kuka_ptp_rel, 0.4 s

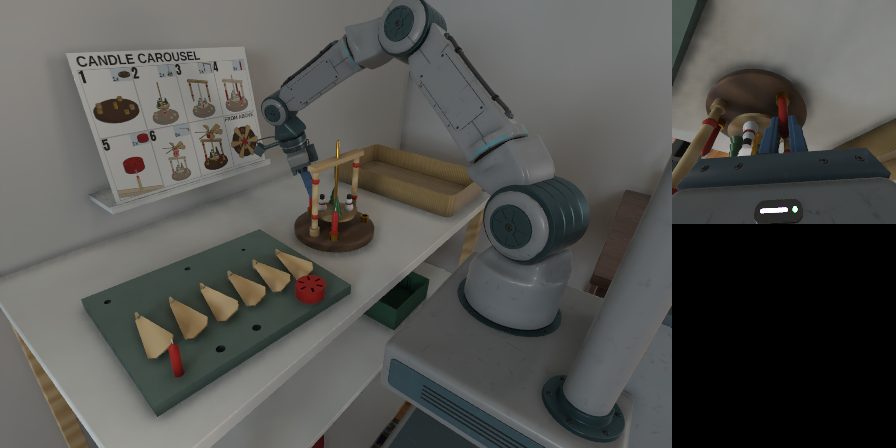R joints 19 47 22 83 -33 71 -30, 600 -105 95, -24 -24 -94, 70 -71 1, 12. Torso joints 451. Base. Camera -23 599 504, 53 -70 -48, -78 -62 4

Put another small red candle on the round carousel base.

PTP_REL {A1 -0.18, A2 0.76, A3 -0.30, A4 0.18, A5 -0.26, A6 -0.88, A7 0.36}
GRIP(0.4)
